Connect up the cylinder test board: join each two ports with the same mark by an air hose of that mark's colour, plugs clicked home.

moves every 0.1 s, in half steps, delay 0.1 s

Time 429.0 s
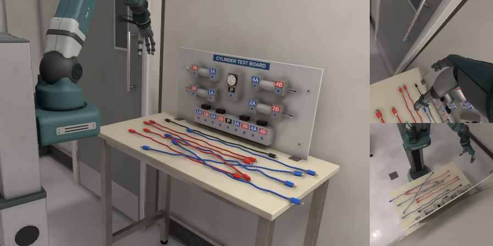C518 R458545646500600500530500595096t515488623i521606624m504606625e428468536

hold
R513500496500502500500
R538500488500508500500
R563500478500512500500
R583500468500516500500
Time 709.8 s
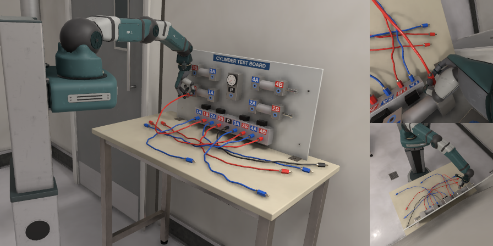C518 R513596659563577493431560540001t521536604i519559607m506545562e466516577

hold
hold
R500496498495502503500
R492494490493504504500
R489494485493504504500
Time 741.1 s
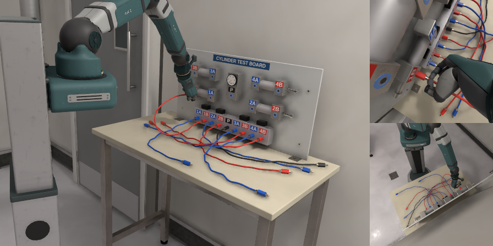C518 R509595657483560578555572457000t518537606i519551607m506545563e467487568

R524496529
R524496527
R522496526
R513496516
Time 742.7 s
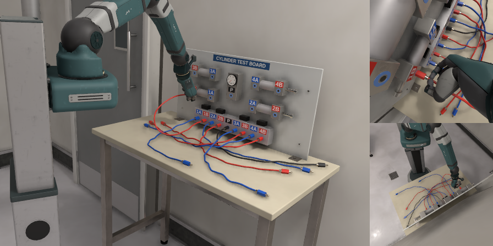C518 R508595657484559579555572457000t518537605i519554607m506544566e467485568

Rt499485503i498516501
Rt500494501i499506501m500501504
Rt500499499
R499496496i500498500
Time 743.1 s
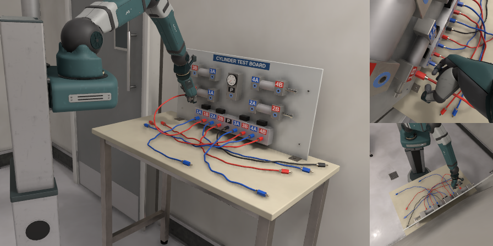C518 R508595657484560579555572457018t517524608i517570608m506543574e467485568

R499484479
R496470460500502500500
R479458443500498500500
R461456432499492498500
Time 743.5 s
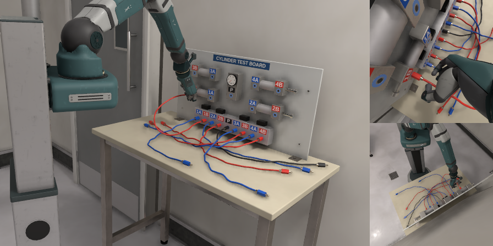C518 R508592653484560579555572457016t517525606i517569608m506543574e467481566

R458470431498482491500
R462488437495472486500
R471500445494466484500
R475504450494464482500
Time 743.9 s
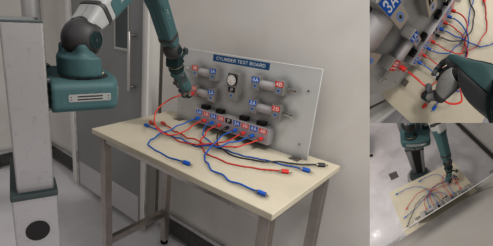C518 R499586637477563575566566464016t517525606i517569608m506543574e463468558

R477506453494466482500
R479508453494466482500
R481508454494466482500
R479508453494466482500
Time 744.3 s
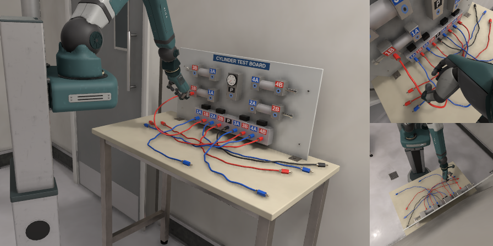C518 R495587627468569565581555481016t517525606i517569608m506543574e462463554

R478506455495466480500
R478508455495468480500
R478508455494468482500
R478508455492468482500
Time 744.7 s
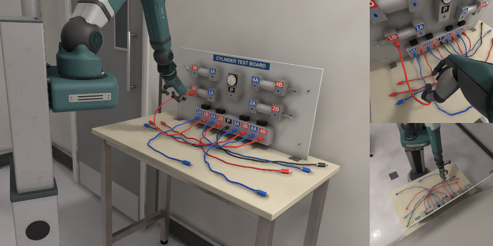C518 R490589616464576554591542500016t517525606i517569608m506543574e461460551

R480508456493468480500
R483508454493468480500
R487508453493468480500
R493510453491468479500
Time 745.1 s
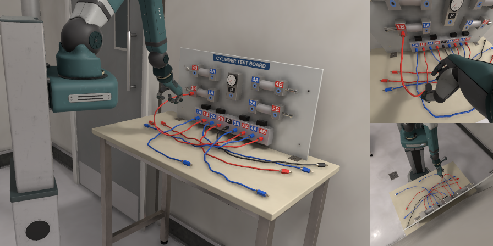C518 R486591606465584541594529520016t517525606i517569608m506543574e461458549

R500514452491470477500
R506516452491470477500
R513516450489472477500
R517516449487472476500
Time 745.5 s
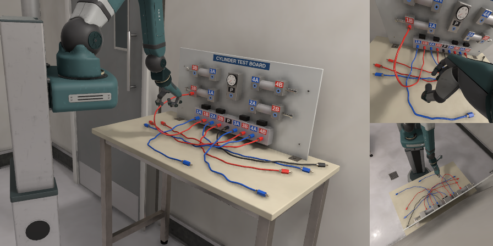C518 R487594596472592529591515539016t517525606i517569608m506543574e463458548

R522518448487474476500
R522518448487474476500
R524518448486474476500
R524518446486474476500
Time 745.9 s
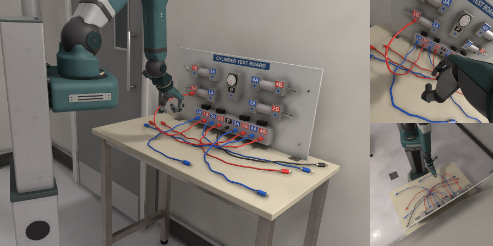C518 R492598585485598516583504555016t517525606i517569608m506543574e468459546

R522520446486474476500
R522520448484474475500
R522520448484474475500
R524518448484476475500
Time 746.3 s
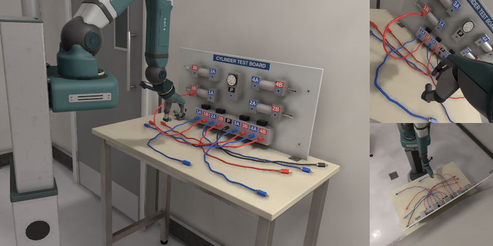C518 R497602573501600503572497570016t517525606i517569608m506543574e474462545

R522520446482476475500
R522520446482476475500
R522520446479478476500
R522520448479478476500
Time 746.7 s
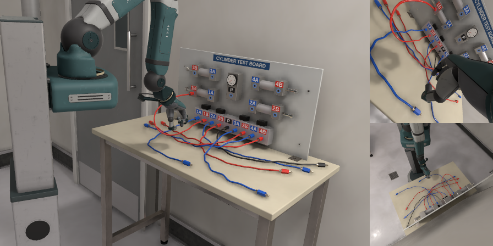C518 R502606562520598492557495582016t517525606i517569608m506543574e480467543

R522522448477478476500
R522524446477478476500
R522528448477480478500
R521536452478482480500
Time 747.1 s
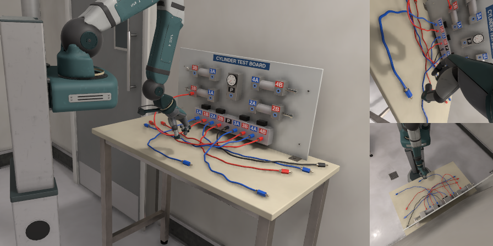C518 R507611551538591482543500590016t517525606i517569608m506543574e488473541

R515546465483488485500
R508550477490494491500
R505532489
R501512496
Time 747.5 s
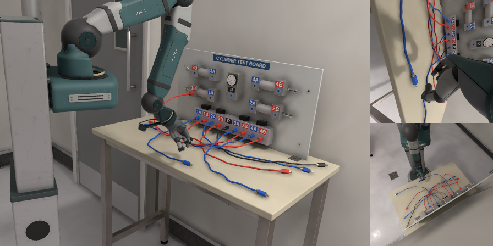C518 R510620544548585476536506593016t517525606i517569608m506543574e496485540

R500500500500500500500
hold
R500500500
hold
R500508500
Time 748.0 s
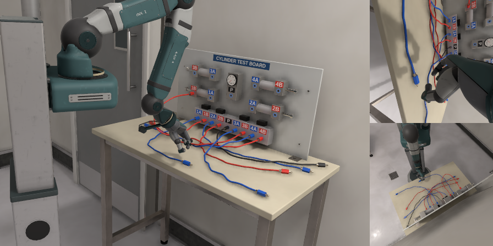C518 R510620544548584476536506593016t517525606i517569608m506543574e497487540

R502522500499498498500
R504536501499496496500
R502542500499496496500
R502540500499496498500
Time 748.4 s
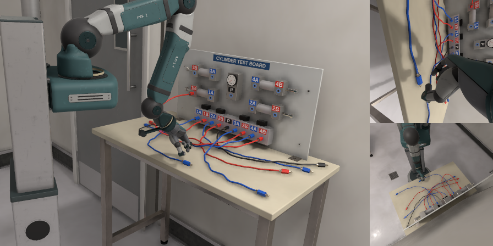C518 R511624544550584476535506594016t517525606i517569608m506543574e499492541

R500536500499498498500
R500530500
R500522500
R500512500
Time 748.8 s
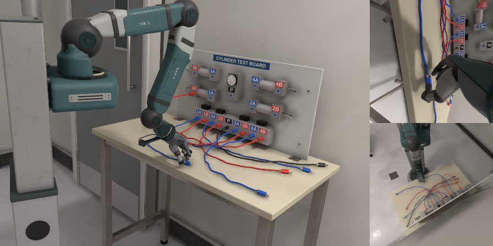C518 R511632544551582476534506594016t517525606i517569608m506543574e501501543

R500506500
hold
hold
Rt500504500i500496501
hold
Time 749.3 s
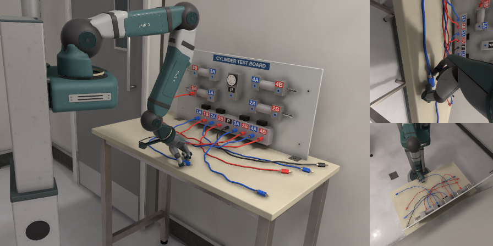C518 R511634544551582476534506594016t517525606i517568607m506543574e501502543

Ri500495500
Rt501503500i501495500
Ri501495500
Rt500502500i500495500
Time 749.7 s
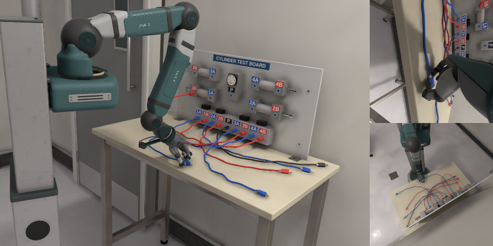C518 R511634544551582476534506594010t517529606i518564607m506543574e501502543

Rt500503500i500495501
Rt500502498i501497498
Rt501512494i502489494m500500497
Rt502521488i504482488
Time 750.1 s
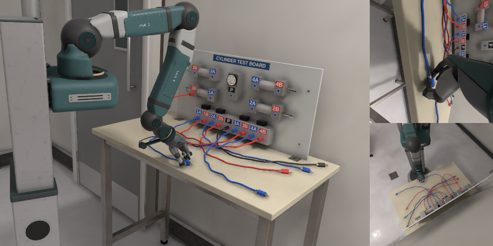C518 R511634544551582476534506594006t518530607i518560608m506543574e501502543

R500496500t502518490i503485491m500500497
R498476501500498500500t502515493i502488495m500500497
R494454507498496500500t501510496i501491497m500500497
R482440520494486500500m500500497
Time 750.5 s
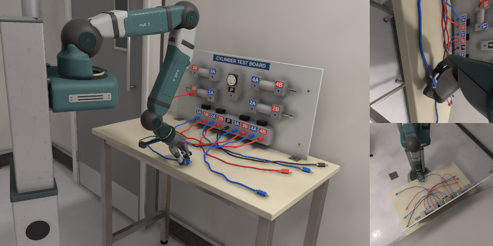C518 R511632544551582476533506594002t518534605i519558606m506544571e501501543

R470438536491478502500m500500497
R461448548489470501500
R456460553487466501500m500500497
R455470555487466501500m500500497
